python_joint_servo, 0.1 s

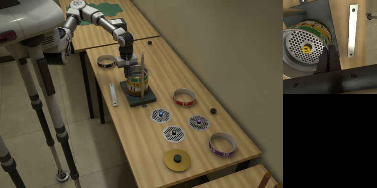R joints -46 102 93 133 84 80 24, 568 -121 151, 0 0 -100, -94 35 0, 2. Torso joints 664. Base. Camera -151 -1093 1034, 49 58 -65, 76 -65 0
arm.servo_j([-0.809, 1.773, 1.628, 2.328, 1.460, 1.389, 0.427])
arm.gripper.move(0.002)
torso.move(0.664)
base.move(0.000, 0.000, 0.000)

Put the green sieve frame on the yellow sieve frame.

arm.servo_j([-0.809, 1.773, 1.629, 2.329, 1.462, 1.387, 0.427])
arm.gripper.move(0.020)
